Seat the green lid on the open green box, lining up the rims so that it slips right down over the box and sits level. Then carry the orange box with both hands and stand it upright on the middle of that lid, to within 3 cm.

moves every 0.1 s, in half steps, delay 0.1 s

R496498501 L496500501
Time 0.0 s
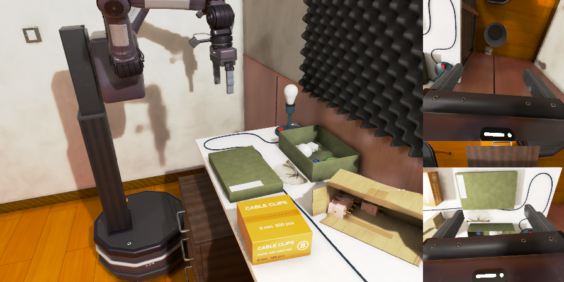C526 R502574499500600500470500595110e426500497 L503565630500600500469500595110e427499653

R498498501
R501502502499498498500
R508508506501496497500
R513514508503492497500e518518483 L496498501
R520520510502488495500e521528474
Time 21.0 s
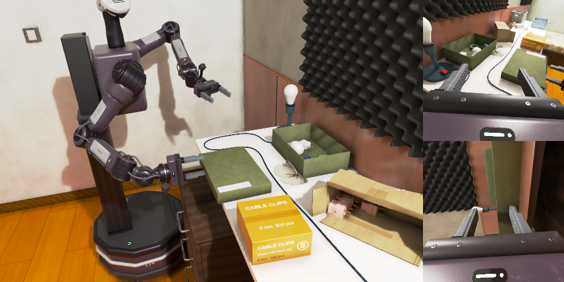C526 R481646498597500524500600501056e363628536 L502609576561521424422500438090e440551689

hold
hold
R496500501
R494502500
R494508500
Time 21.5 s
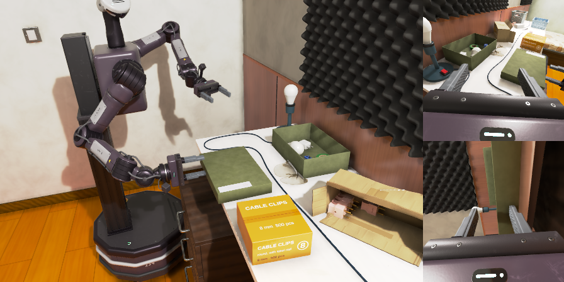C526 R482646498597500524500600501056e363628536 L502609576561521424422500438090e440551689

R494514500
R496520501
R499522503
R503518501
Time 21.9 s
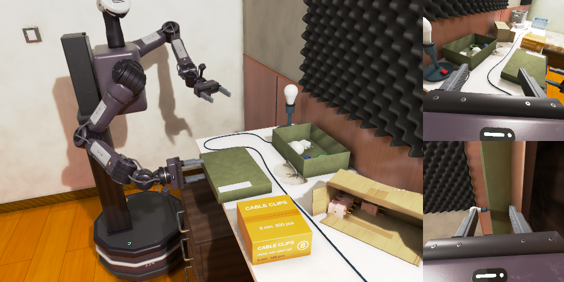C526 R481651498597500524500600501056e364628535 L502609576561521424422500438090e440551689

R505510502
R505502502
R503498503
R501498502
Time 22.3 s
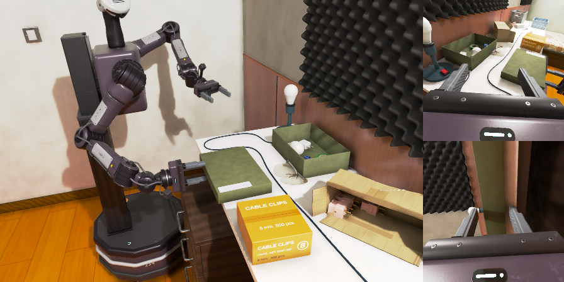C526 R482652498597500524500600501056e365629535 L502609576561521424422500438090e440551689

hold
hold
R498498501500500500497
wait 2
R499498503499500498497
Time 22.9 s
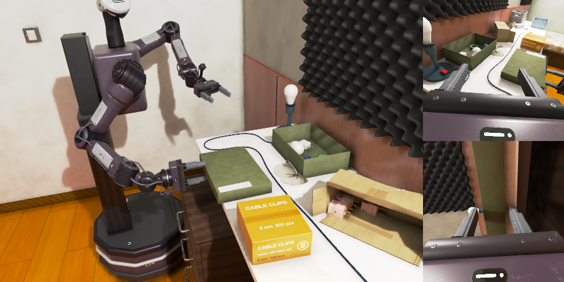C526 R482652498597500524500600501053e365629534 L502609576561521424422500438090e440551689

hold
R498498501500500500497
hold
R498498501500500500497
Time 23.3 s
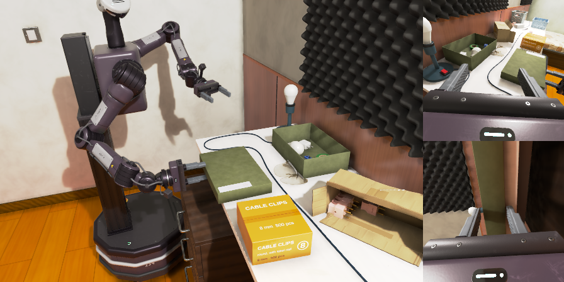C526 R483652498597500524500600501047e365629534 L502609576561521424422500438090e440551689

hold
R498498501500500500497
hold
R498498501500500500497
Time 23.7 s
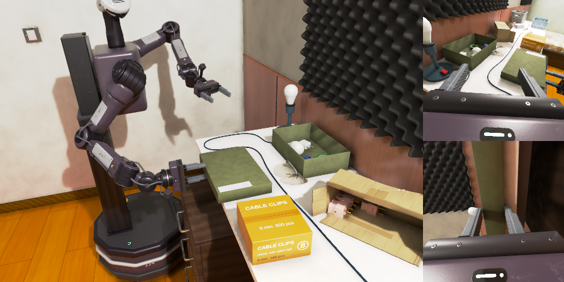C526 R483652498597500524500600501040e365629534 L502609576561521424422500438090e440551689

hold
hold
R498498501500500500497
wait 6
R499496503
R499494503
R501482502
R501472502
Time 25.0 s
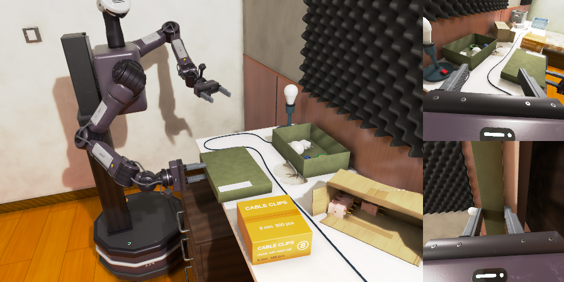C526 R483651498597501524499600501039e364629535 L502609576561521424422500438090e440551689

R501464502499500498500
R503460501
R503466501
R501476502
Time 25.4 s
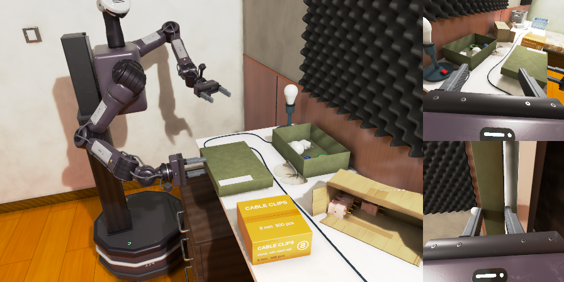C526 R484645498597501524499600501039e364628535 L502609576561521424422500438090e440551689

R499486503
hold
hold
hold
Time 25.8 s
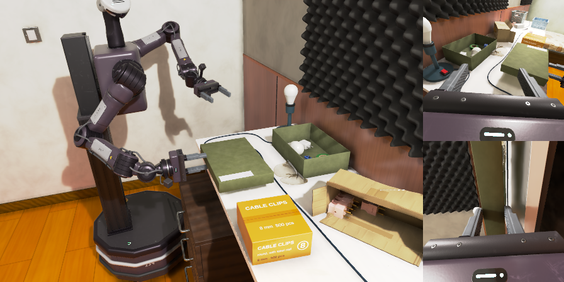C526 R484642498597500524499600501039e364628535 L502609576561521424422500438090e440551689

R503490503
R513482506
R525468510
R537456515502500499500
R544448517
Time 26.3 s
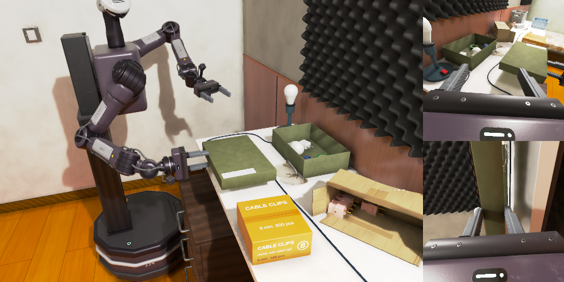C526 R488637500597501524499600501039e366630535 L502609576561521424422500438090e440551689

R551442520500502500500e532526489
R558446522501502502500e541530484
R565456524
R573470528502500499500
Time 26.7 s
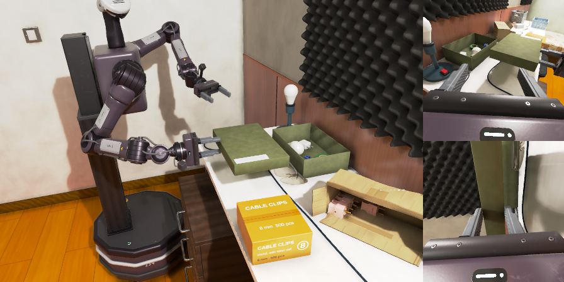C526 R501626504597502523497600502039e374636531 L502609576561521424422500438090e440551690

R578482530502500499500
R581490531
R583494531500502500500
R585496532501502502500
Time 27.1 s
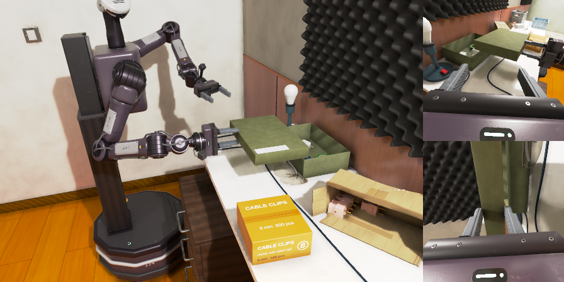C526 R517623510597503523497600503039e384640526 L502609576561521424422500438090e440551690

R585496532e581520491
R585496532502500499500e585518494
R585496532502500499500e581512495
R578498530500500500500e577508497
